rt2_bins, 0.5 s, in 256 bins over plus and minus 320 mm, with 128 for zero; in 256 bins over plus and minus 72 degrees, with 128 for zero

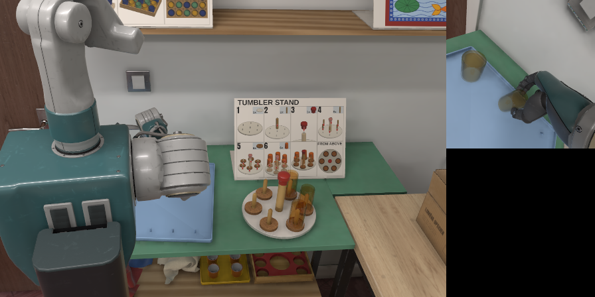R 725 -110 989, -2 -2 -100, 100 1 -2, 40, tips 15 18 124, 24 74 126, 7 73 125, -10 41 63, -21 40 57. Base. Camera -535 -111 1867, 81 -18 -56, -19 -98 4

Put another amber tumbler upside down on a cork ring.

0 128 128 138 128 128 128 189 128 128 128 128 127 128 128 127 128 128 128 127 128 128 127 128 128 128
